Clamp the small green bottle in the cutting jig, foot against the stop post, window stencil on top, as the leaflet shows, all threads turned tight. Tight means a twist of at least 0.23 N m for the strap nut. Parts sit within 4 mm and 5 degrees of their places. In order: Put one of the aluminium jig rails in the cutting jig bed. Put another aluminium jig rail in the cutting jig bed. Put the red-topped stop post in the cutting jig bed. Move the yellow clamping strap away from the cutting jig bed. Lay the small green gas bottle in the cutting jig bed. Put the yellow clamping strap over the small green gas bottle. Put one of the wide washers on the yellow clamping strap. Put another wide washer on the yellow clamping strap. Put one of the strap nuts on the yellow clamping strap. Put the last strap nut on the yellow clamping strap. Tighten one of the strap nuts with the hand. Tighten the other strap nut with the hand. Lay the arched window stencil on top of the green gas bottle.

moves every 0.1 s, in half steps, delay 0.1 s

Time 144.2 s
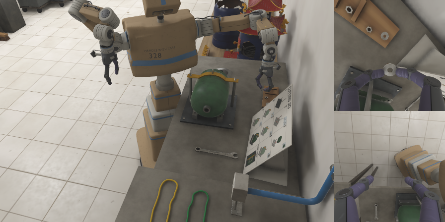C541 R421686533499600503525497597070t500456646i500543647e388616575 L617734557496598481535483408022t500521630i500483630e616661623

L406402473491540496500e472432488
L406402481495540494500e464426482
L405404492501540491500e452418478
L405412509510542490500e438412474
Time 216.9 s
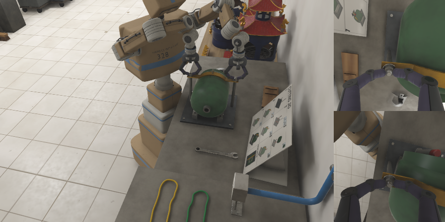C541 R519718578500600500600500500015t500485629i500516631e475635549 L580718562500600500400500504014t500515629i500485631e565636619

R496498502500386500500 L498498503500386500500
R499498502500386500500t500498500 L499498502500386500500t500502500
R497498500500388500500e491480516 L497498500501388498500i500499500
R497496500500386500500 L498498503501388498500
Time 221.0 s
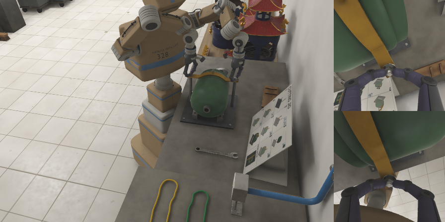C541 R519718578500600500432500427011t500485630i500513631e470624558 L580719562500600500571500571011t500514630i500486631e567640618

R499496502500614500500 L499496502500608500500e499508494
R500498500500612500500 L499496502500608500500
R498498499498612499500 L499496502498608499500e497502498
R498496499498610499500 L499496502498606499500e499508494
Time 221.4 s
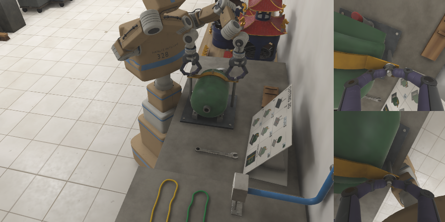C541 R519718578500600500400500500011t500486630i500513631e472628554 L580719562499600500600501501011t500514630i500486631e567639618

R498496499500612500500 L499496502500606500500e499508494
R497496500500612500500 L499496502501608498500e493502495
R497498500500614500500 L499496502498610499500e498502496
R497498500500612500500 L498496503498606499500
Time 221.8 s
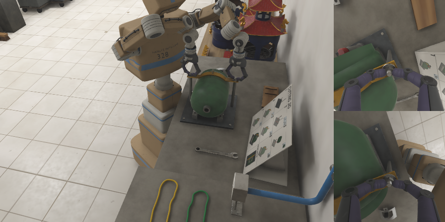C541 R520718578500600500430500572011t500486630i500513631e474632551 L580719562500600500573501431011t500514630i500486631e566640618

R496498499500614500500e502506494 L499496502500608500500e498504496
R496498499500614500500e500498500 L499496502501608498500e495508494
R496496499500612500500 L499496502500608500500e498506496
R494496501500612500500e500500500 L499496502500606500500e498504496
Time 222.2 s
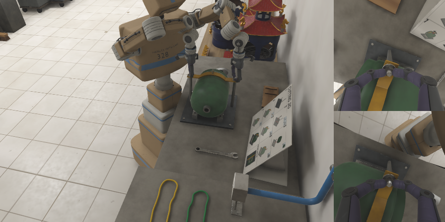C541 R520718578500600500504500600011t500486630i500513631e474633550 L580719562500600500504500400011t500514630i500486631e566640618

R494496501500612500500i500473479 L499496502500606500500e498504496
R496496502500610500500e499496502 L499496502498606499500t500484489i500527480e497502498
R496496502500594500500 L499494502500592500500e497504498
R496496502500578500500 L499494502500578500500
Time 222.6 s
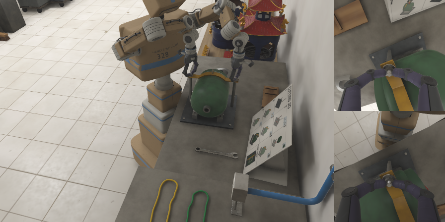C541 R520718578500600500574500567011t500486630i500513631e475634550 L580719562500600500434500425011t500514630i500486631e566639618

R496496502500564500500e501502498 L499496502500564500500e498504496
R496496502500558500500e495492504 L499496502498558499500
R496496502500554500500 L499494502500552500500
R496496502500550500500 L499496502500550500500
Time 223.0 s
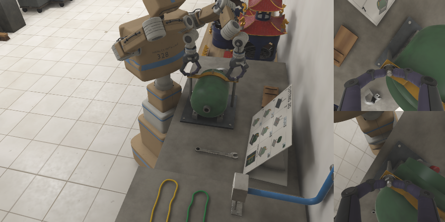C541 R520718578500600500597500524012t500486630i500514631e475634550 L580719562500600500406500465011t500514630i500486631e566639618

R496498502500546500500 L497496500500548500500
R497498505500542500500 L499496502500544500500
R497498505500528500500 L498496503500528500500
R497498505
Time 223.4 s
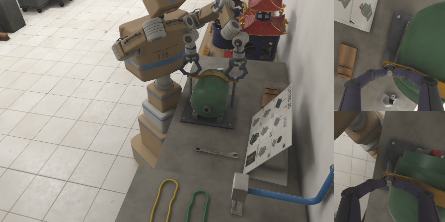C541 R520718577500600500600500491012t500485630i500514632e475635549 L580718561500600501400500497013t500515631i500486631e565637618

hold
hold
Rt500509494i500484490 Lt500490494i500516491
R497498505501502498500t500500499i500499500 L497498505500502500500t500500499i500501500
Rt500498500i500502500 Lt500502500i500498500
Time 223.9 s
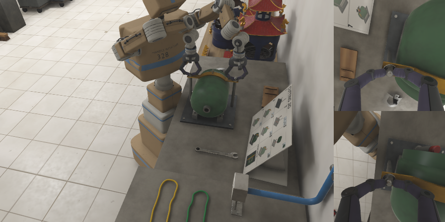C541 R520718577499600500599501486013t500485630i500514632e475635549 L580718561500600501400500502013t500516631i500486631e565637619

Rt500495500i500504500 Lt500504500i500496500
R498494503t500492500i500507499 L498494503t500507500i500493499
R499488502t500495500i500507499 L497488500i500493499
R497468500i500504499e489478512 L497468500t500502499i500496499
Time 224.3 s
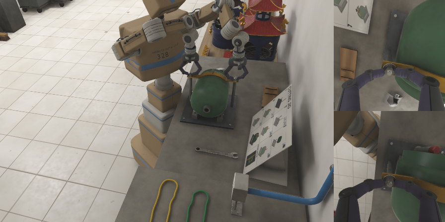C541 R519718578500600500599500485022t500480630i500518632e475635549 L580718562500600501400500503021t500520631i500482631e565637619

R497450500i500500499e482466519 L497450500i500499500
R497438500e476456527 L498438503
R497440500t500501500i500499500e478460528 L498440503i500501500
R499460502 L498458503
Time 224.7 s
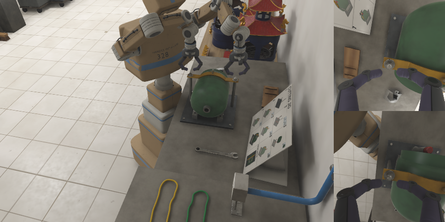C541 R519709578500600500599500485027t500478630i500522630e471629552 L580709562500600500400500503027t500522630i500478631e561634620

R499484502
hold
hold
L496498502
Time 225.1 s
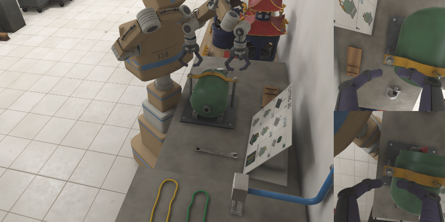C541 R520704578500600500599500485026t500479630i500521631e469625555 L580704562500600501400500503027t500522630i500479631e559632620

hold
R484494484501498498500 L504492522491494506500i500499500
R463490455503494495500 L517480559474484516500
R448486432506492495500 L525466586461476524500
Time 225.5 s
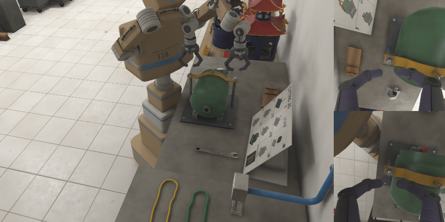C541 R519704577500600501599500486026t500479630i500521631e468625553 L580704563499600499400499501027t500522630i500479631e562631622

R440486421505492496500 L526460602456472525500
R442488425504492498500 L525464608454472527500
R464492458 L522470608454472527500
L518478596461476524500e560588672
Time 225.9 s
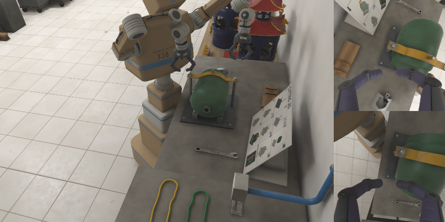C541 R508702561504600505600496492026t500479630i500521631e452626539 L586697581485593467403480486027t500522630i500478631e590630662

R497498500 L509488560479484517500
hold
L497498498502500501500
L495498497
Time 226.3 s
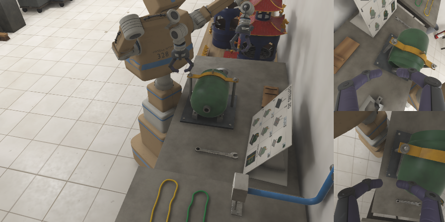C541 R506702560504600505600497492026t500479630i500521631e451626538 L589694594480583448409465479028t500522630i500478631e598642686

hold
hold
hold
B500495497
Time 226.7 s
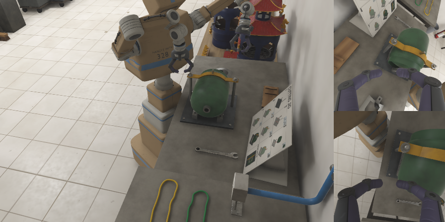C541 R506702560504600505600497492026t500479630i500521631e451626538 L588694594480583449408465480028t500522630i500478631e598642686

B500482490
B500467482
B501454474
B501445468
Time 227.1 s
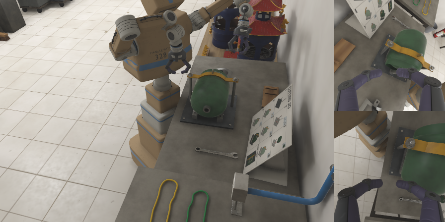C541 R500702555503600504599497489026t500479630i500521631e442626534 L583695587478583449408465482028t500522630i500478631e594641678

B500441466
B500444468
B500450471
B500463479
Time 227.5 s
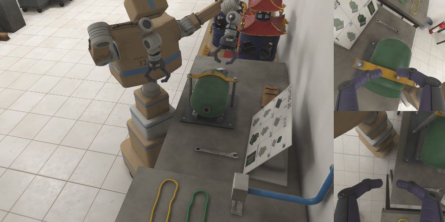C541 R473702538504600505598497480026t500479630i500521631e416626523 L558694562474584452407465491028t500522630i500478631e579641652

B500478487
hold
hold
hold
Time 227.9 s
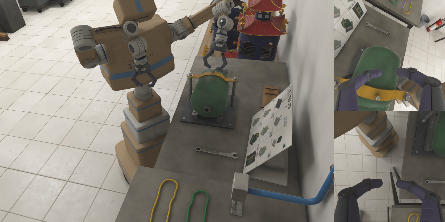C541 R460702531505600504597496476026t500479630i500521631e403626520 L546694551472584453406466495028t500522630i500478631e572642641

R496498499
hold
hold
hold
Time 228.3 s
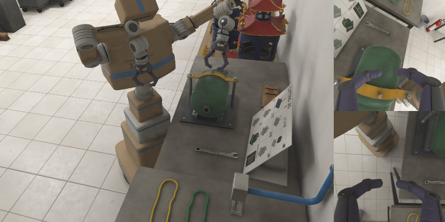C541 R461702532504600504597497476026t500479630i500521631e403626519 L548694552472583453406465495028t500522630i500478631e572642641

hold
R464492468500496500500e461490500 L514496549486488512500e522560567
R429488433500492500500e426488494 L530498597476474524500e529624633
R414484425500490500500e414492493 L535506620476468527500e512654643
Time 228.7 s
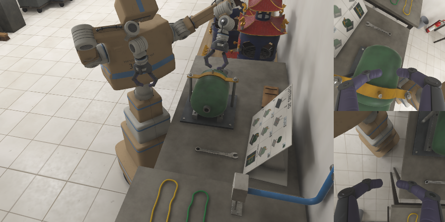C541 R459701529504600504597497477026t500479630i500521631e400625519 L549694555471581449408462493028t500522630i500478631e574646647

R411482421499492502500e423488505 L535516620484470526500
R411480421499492502500e432488513 L535528610498472520500
R412476424498492503500e441492515 L535536603508474516500e469580561
R420474439498494503500e458492515 L528540588518478510500e471536548
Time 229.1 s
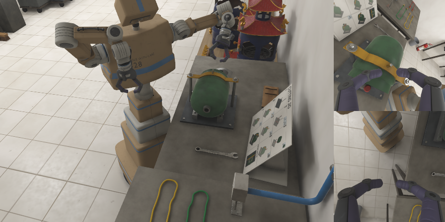C541 R441698513504600505599497483026t500479630i500521631e382623520 L557697579471568433419445479028t500522630i500478631e573676672

R432470455497496505500 L525540576520482507500e475504543
R440470463 L521536564521486505500t500501500e474486538
R432462462498498506500e487478535 L524548570527482504500e470470543
R419452463499498509500e494470547 L525560579533480501500e467462540
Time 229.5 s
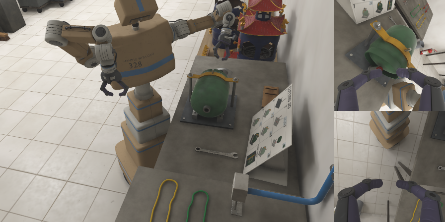C541 R427693502502600504599498487026t500479630i500521631e374621523 L564706595475574437427443462028t500522630i500478631e566681683

R436456472e500472534 L527568587537478499500e466456537
R469480488 L526574589540478499500e472454527
L522576587542476500500e475444519
L521576585541476497500e477434508
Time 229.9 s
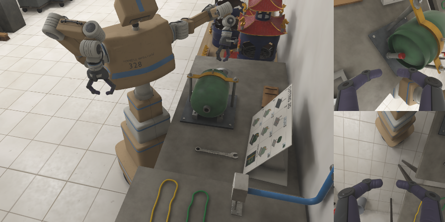C541 R415686497499600504599501488026t500479630i500521631e372617529 L570721613483587454435455439028t500523630i500478631e559673691

L518576586542478493500e483432500
L514576588543478491500e492432487
L508574586542476488500e504450481
L505576587542476485500e517474473
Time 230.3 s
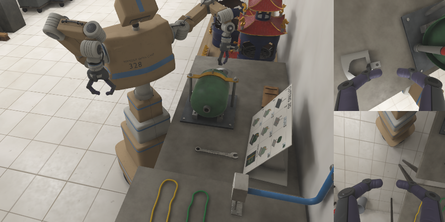C541 R415686497499600503599502487026t500479630i500521631e373617530 L575737631492598480445478419028t500523630i500478631e555659691

L501550562530484489500e517496483
L499518526
L497500505504498498500
hold
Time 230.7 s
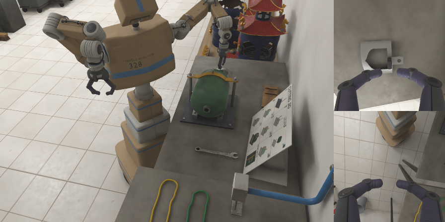C541 R415686497498600503599502487026t500479630i500521631e373617529 L576748644500600500455499411028t500523630i500478631e557656688

hold
hold
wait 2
R496498499 L497498498
R494498498
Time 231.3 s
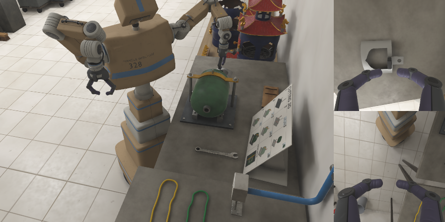C541 R415686497498600503599502487026t500479630i500521631e373617529 L576748644500600500455500411028t500523630i500478631e557656688

hold
hold
hold
L498522503
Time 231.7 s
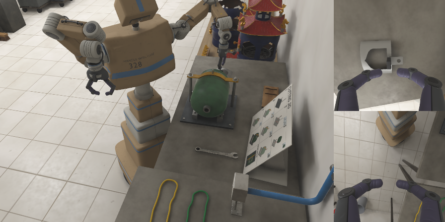C541 R415686496498600503599502487026t500479630i500521631e373617529 L576749643500600500455500411028t500523630i500478631e558656688

L497548505498502499500
L496550502
L497536500
L497516500
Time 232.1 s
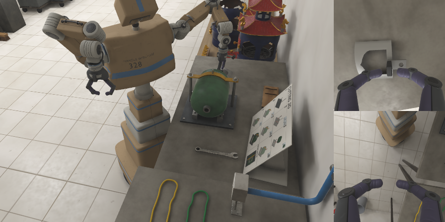C541 R415686496498600503599502487026t500479630i500521631e373617529 L576757644500600500454500411028t500523630i500478631e560659687

hold
hold
Lt500495500i500505500
hold
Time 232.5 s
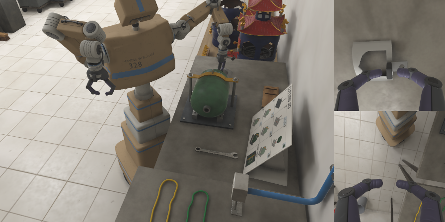C541 R415686496498600503599502487026t500479630i500521631e373617529 L576759644500600500454500411028t500523630i500478631e560659686

Lt500495500i500505500
Lt500497500i500505500
Lt500498500i500505500
Lt500498500i500505500
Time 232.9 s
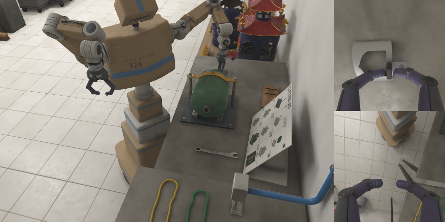C541 R415686496498600503599502487026t500479630i500521631e373617529 L576759644500600500454500411016t500517630i500484631e560659686

Lt500497500i500505500
Lt500496500i500505500
Lt500496500i500500499
Lt500499498i500504497
Lt500495496i500512493
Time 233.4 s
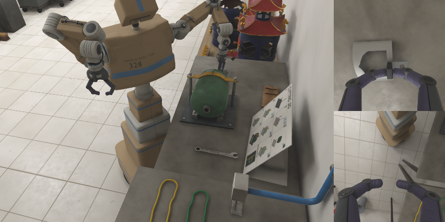C541 R415686496498600503599502487026t500479630i500521631e373617529 L576759644500600500454500411009t500513631i500488631e560659686

Lt500491493i500519488
Lt500489493i500519488
L497488500t500488493i500519488
L497478500
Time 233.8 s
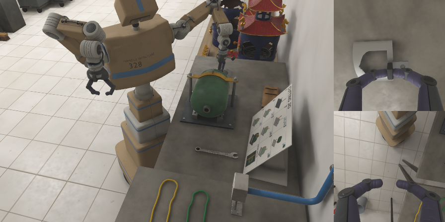C541 R415686496498600503599502487026t500479630i500521631e373617529 L576759644500600500454500411007t500513629i500490630e560659686

L497458500
L499444502
L499458502
L497478500
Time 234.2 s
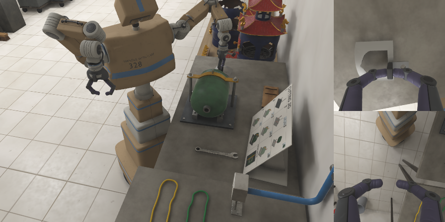C541 R415686496498600503599502487026t500479630i500521631e373617529 L576751644500600499454500411006t500513630i500490631e558657688

hold
hold
L481466482496472517500e502486490
L464434460493446531500e500466483
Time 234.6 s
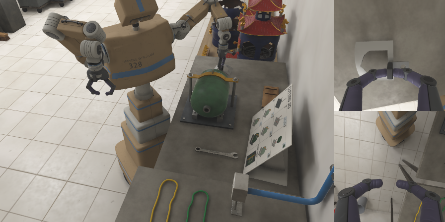C541 R415686496498600503599502487026t500479630i500521631e373617529 L575749643499600499456499410006t500513630i500490631e557656688

L452416449494434540500e498460482
L447414446495432543500e493464485
L446412445496432544500e493478493
L446410445498432545500
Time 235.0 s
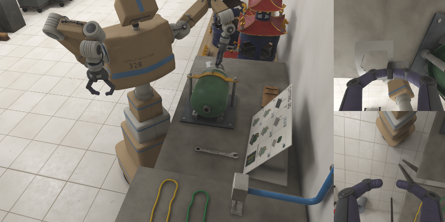C541 R415686496498600503599502487026t500479630i500521631e373617529 L565733633474596489503489401006t500513630i500490631e556648686

L445410442502432546500
L447410440504432547500
R497500500 L448414439506434548500
L449414437507434549500
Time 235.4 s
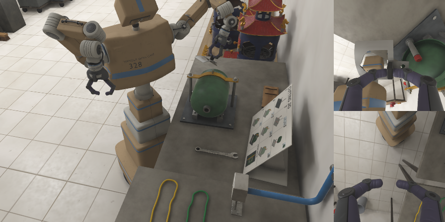C541 R415686496498600503599502487026t500479630i500521631e373617530 L554715620455585472551499414006t500513630i500490631e555649687

L453420435509438550500
L456426427512438550500
L459434420517440549500
L462440412523440548500
